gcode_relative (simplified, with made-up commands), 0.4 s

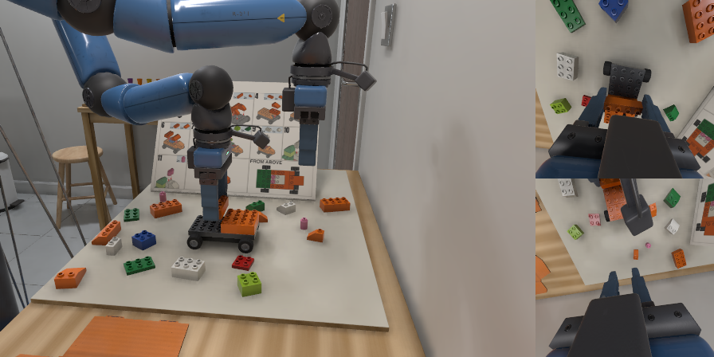R 685 24 196, 0 0 -100, -9 100 0, 26. L 513 21 82, 0 0 -100, -9 100 0, 63. Base. Camera 743 -614 396, -18 92 -36, 98 20 1

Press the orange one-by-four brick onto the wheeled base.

T2 G91 G1 X-2.0 Y-0.7 Z-3.0 A-0.4 B-0.3 C-0.1 S53.1
